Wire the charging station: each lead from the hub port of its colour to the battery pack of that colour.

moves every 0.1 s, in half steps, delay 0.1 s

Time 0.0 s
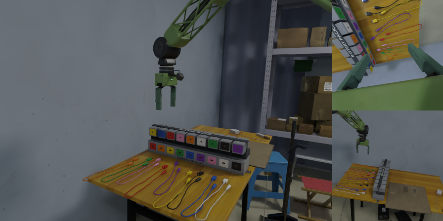C511 R501544484500600500446500416104e571423413

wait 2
R498500496 B500499500
R496500494 B500497500
R494500492 B500495500
R492500490 B500494500
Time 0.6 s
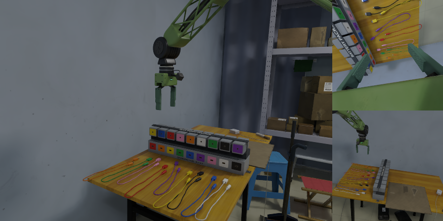C511 R501544484500600500446500416104e571422413

R493500488 B500492500
R491500486 B500491500
R491500486 B500490500
R489500481 B500489500
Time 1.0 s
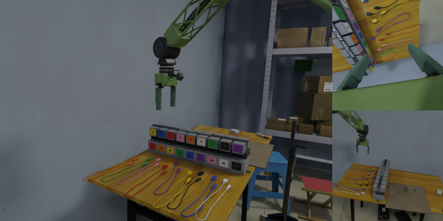C511 R501544484500600500446500416104e572422415

R487500479 B500488500
R485500477 B500487500
R485500475 B500486500
R485500475 B500485500
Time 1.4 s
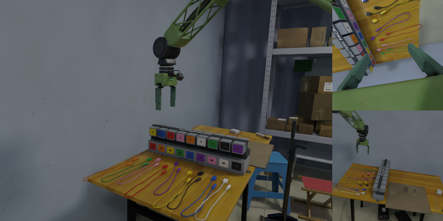C511 R501544484500600500446500416104e573421416

R485500475 B500485500
R483500473 B500485500
R481500471 B500484500
R481500473 B500483500
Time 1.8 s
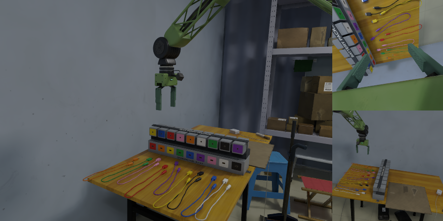C511 R501544484500600500446500416104e575420419

R483500473 B500483500
R483498471 B500484500
R481498471 B500484500
R481500473 B500484500
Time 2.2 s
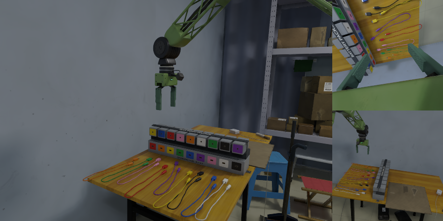C511 R501544484500600500446500416104e576419421

R485502475 B500485500
R485500475 B500485500
R485500475 B500486500
R485500477 B500487500
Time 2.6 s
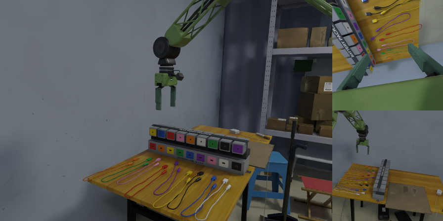C511 R501544484500600500446500416104e578419424

R487500479 B500488500
R489500481 B500488500
R491500484 B500490500
R491500486 B500491500
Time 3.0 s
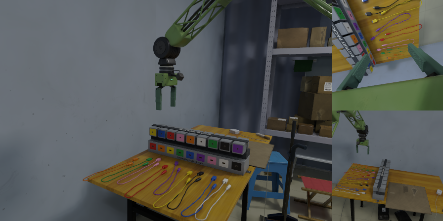C511 R501544484500600500446500416104e579419426

R491500486 B500492500
R492500490 B500494500
R494500492 B500495500
R496500494
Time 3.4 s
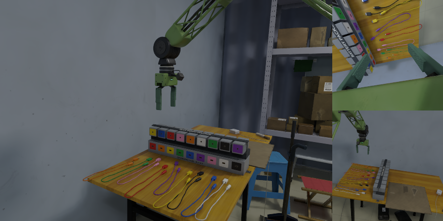C511 R501544484500600500446500416104e580419427

B500498500
hold
R500500500
hold
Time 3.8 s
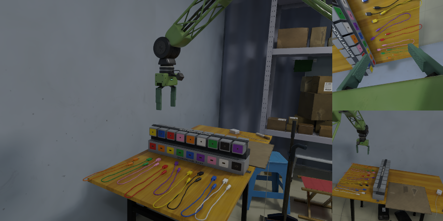C511 R501544484500600500446500416104e580419427

hold
hold
hold
R500506500
R500516500e500516500
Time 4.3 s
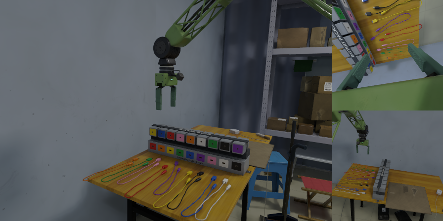C511 R501544484500600500446500416104e580419427

R500530500e502530500
R500540500e500540500
R500548500e498544502
R500548500e498544502
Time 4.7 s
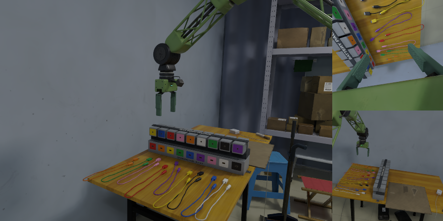C511 R501553484500600500446500416104e580427427

R500542500e500542500
R500540500e500542500
R500542500e500542500
R500542500e500542500
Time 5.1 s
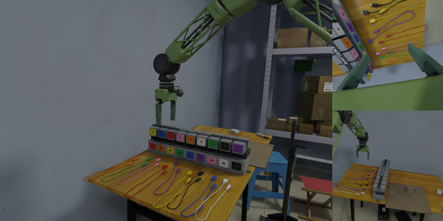C511 R501563484500600500446500416104e580437428

R500542500e500542500
R498540500e500542500
R500540500e500542500
R500540500e500540500
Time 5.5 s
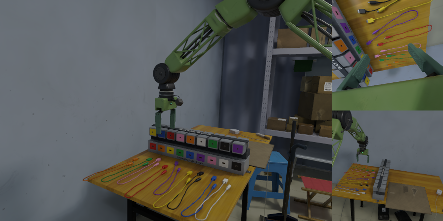C511 R501572484500600500446500416104e580446427

R500540500e500538500
R500538500e500538500
R500528500e504536498
R500516500e504526498
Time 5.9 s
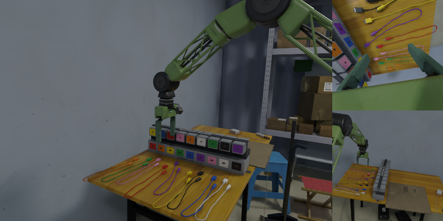C511 R501580484500600500446500416104e580454427

R500506500
hold
hold
hold
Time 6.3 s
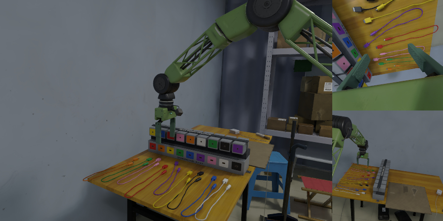C511 R501581484500600500446500416104e580455427

hold
R500510506504514500460
R499522512508530502460
R499526514510536502460
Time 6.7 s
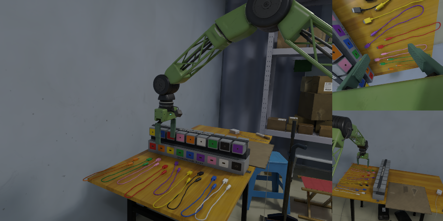C511 R501583486500600503437502423096e579456427

R499524512512536503460
R499524512512534503460
R499524514510534502460
R499524514510534502471
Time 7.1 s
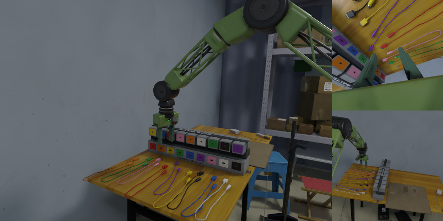C511 R501588489500599511418506443040e578458427

R499524514512534503500
R499524514512534503500
R499526514510534502500
R499526512510536502500
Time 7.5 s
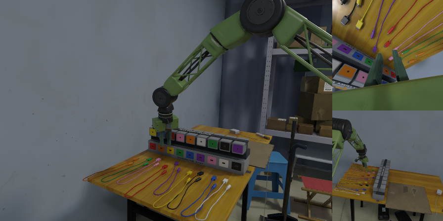C511 R501594492502598519406508467025e575461428

R499524514510536502500
R499522514512534503500
R501524514512534503500
R499524514510534502500
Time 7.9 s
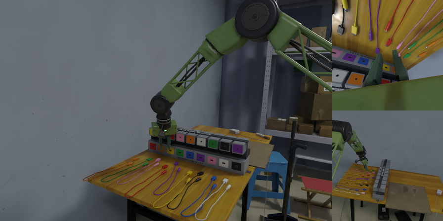C511 R501599495506596526401508494025e571465428

R499524516510536502500
R499524514510536502500
R501524514510534502500
R501524514512534503500
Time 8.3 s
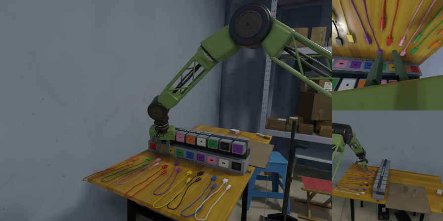C511 R501604498512595530402506521025e567471430

R501524514512534503500
R499524512510534500500
R499524512510534500500
R502526510508526502500
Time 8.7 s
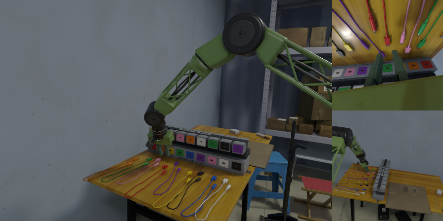C511 R501609501520592534411502546025e563477431

R502526510506516502500
R502514506
R500504500500502500500
hold
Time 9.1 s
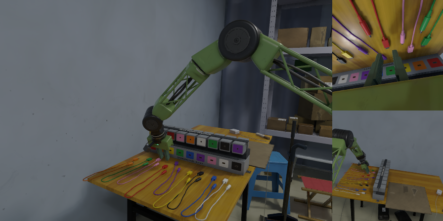C511 R501613502521591534415500553025e561480432

hold
R502522500500502500500
R502544500
R500552502
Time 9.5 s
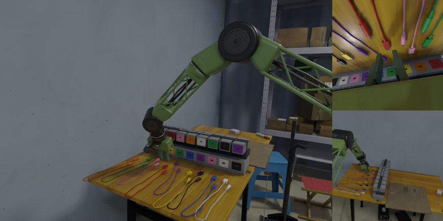C511 R501618502522591534416500554025e560483433

R500538500
R500524500
R500512500500500500483
R500504500
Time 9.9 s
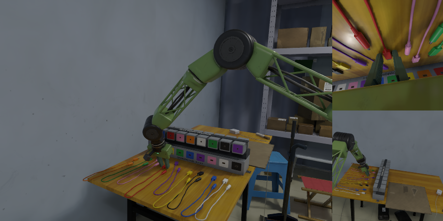C511 R501624502522591534416500554022e558487434

hold
hold
R500484502
R498468506
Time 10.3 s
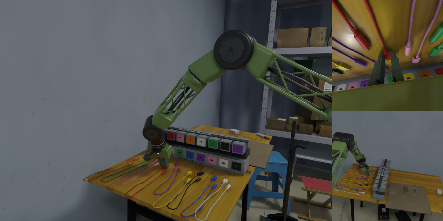C511 R501623502522591534416500554016e558486434

R487466521
R476476541
R463486562
R454488578
